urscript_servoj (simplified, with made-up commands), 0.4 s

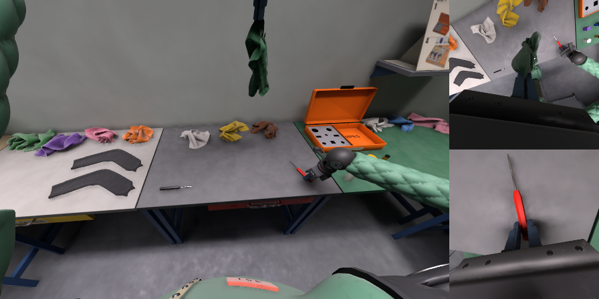R joints -12 78 -9 129 61 -66 22, 544 -464 816, 27 10 -96, 34 -94 0, 15. L joints 124 10 -92 80 122 -99 37, 707 -161 1418, 0 0 -100, -57 -82 0, 3. Torso joints 679. Base. Head -5 44. Camera 143 -14 1442, 71 -6 -70, -9 -100 0
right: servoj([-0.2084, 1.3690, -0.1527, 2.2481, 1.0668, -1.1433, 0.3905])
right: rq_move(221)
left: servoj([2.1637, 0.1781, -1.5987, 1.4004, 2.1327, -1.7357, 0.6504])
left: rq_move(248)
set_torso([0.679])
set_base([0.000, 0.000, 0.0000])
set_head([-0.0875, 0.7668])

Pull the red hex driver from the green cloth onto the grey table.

right: servoj([-0.2162, 1.3753, -0.1476, 2.2480, 1.0708, -1.1369, 0.3904])
right: rq_move(177)
left: rq_move(251)
set_base([0.000, 0.000, -0.0001])
